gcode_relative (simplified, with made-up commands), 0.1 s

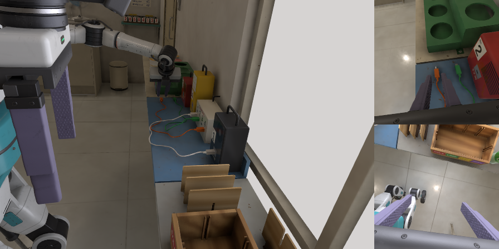R 301 -360 278, 0 0 -100, 0 -100 0, 128. L 590 450 51, 5 57 -82, 100 -7 0, 25. Base. Camera 378 -673 488, 26 85 -46, 96 -25 8

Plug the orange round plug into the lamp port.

T2 G91 G1 X0.6 Y5.5 Z-8.5
